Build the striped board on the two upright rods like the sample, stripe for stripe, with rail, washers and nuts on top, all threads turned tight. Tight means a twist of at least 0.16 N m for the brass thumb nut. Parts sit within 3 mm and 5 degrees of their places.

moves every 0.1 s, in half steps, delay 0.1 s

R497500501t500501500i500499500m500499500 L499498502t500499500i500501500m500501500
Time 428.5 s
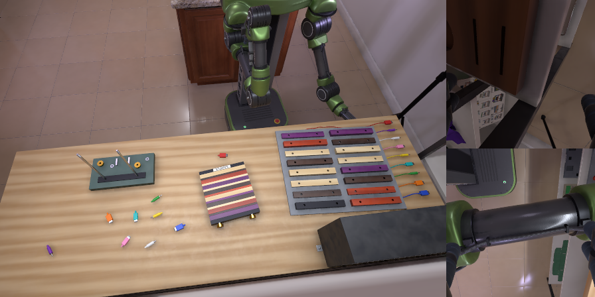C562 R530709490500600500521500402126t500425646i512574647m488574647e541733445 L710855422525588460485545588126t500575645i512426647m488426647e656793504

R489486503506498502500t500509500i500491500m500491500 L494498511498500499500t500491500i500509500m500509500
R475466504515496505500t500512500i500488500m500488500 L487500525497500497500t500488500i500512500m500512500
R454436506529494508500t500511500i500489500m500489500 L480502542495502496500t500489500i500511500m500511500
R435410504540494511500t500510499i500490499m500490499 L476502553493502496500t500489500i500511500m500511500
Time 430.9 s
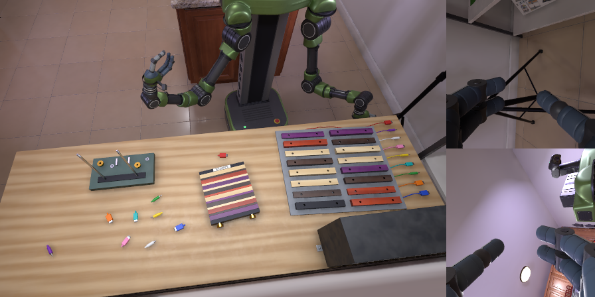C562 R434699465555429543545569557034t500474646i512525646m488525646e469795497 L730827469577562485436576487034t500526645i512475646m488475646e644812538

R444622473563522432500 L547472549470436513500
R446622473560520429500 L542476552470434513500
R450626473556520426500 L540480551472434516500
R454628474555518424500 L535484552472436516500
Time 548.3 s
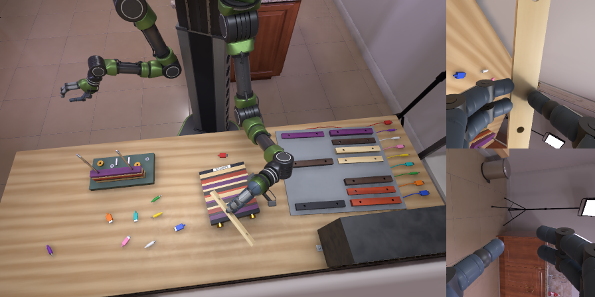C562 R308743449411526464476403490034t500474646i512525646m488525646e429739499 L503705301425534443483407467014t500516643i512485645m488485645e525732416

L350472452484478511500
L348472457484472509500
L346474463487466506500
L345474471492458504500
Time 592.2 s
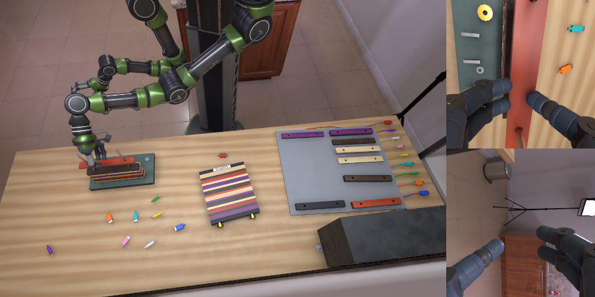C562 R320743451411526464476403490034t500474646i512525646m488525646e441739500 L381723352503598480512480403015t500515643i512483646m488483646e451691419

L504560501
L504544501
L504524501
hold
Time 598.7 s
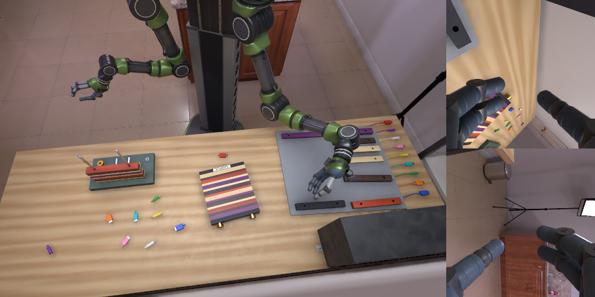C562 R320743451411526464476403490034t500474646i512525646m488525646e441739500 L587724325449564443492430429034t500526645i512475646m488475647e559729426

L629544606537482483500
L626544610538482481500
L623542611539480479500
L622540615539480477500
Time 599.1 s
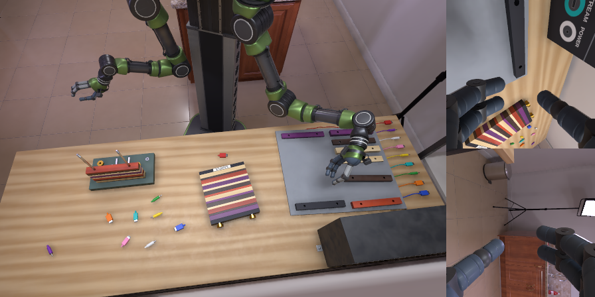C562 R320743451411526464476403490034t500474646i512525646m488525646e441739500 L610733343460579454495448415034t500526645i512475646m488475647e566727430

L619540618542480476500
L616540621542480474500
L613540622544480470500
L607540620542482468500
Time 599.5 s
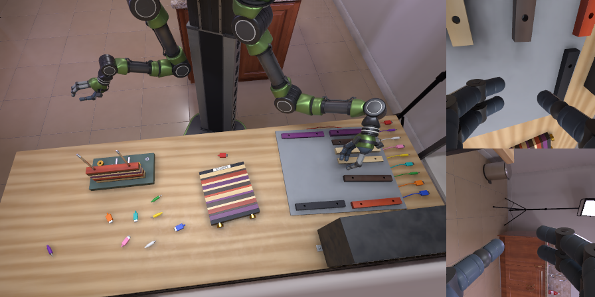C562 R320743451411526464476403490034t500474646i512525646m488525646e441739500 L632741364476593471500470405034t500526645i512475646m488475647e573725433

L599540613542486468500
L577540591534492473500
L554540565526496479500
L528528535515498486500
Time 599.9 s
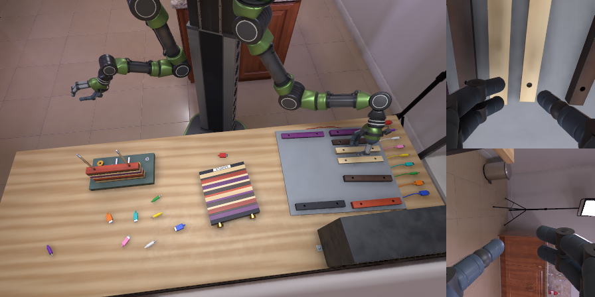C562 R320743451411526464476403490034t500474646i512525646m488525646e441739500 L649748384494600493506493400034t500526645i512475646m488475647e577723436

L511514516
hold
hold
L497498501500500500500
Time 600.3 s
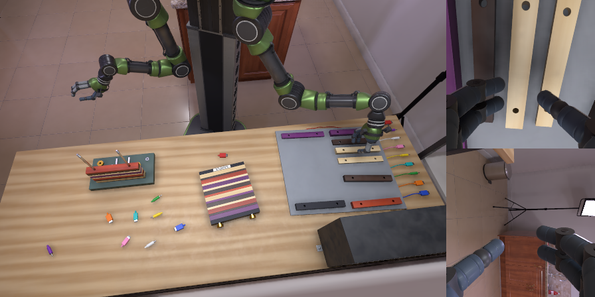C562 R320743451411526464476403490034t500474646i512525646m488525646e441739500 L653752388500600500507500400034t500526645i512475646m488475647e576724437

hold
L497504501
L497516501
L497528503
L497532503
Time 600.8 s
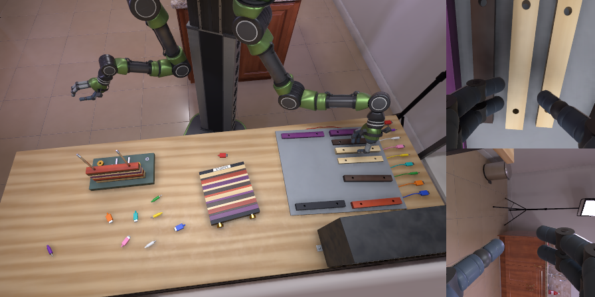C562 R320743451411526464476403490034t500474646i512525646m488525646e441739500 L653753388500600500507500400034t500526645i512475646m488475647e576724437

L497530503
L497528503
L499528504
L499528502
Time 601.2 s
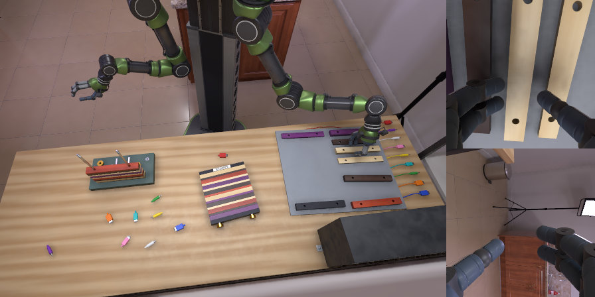C562 R320743451411526464476403490034t500474646i512525646m488525646e441739500 L653759388500600500507500400034t500526645i512475646m488475647e575725438

L499522502
L497512501500500500500
L497504501
hold
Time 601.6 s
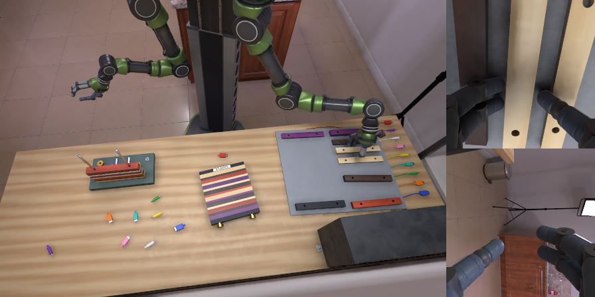C562 R320743451411526464476403490034t500474646i512525646m488525646e441739500 L653763388500600500507500400034t500526645i512475646m488475647e574726438

hold
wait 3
L495498503
hold
hold
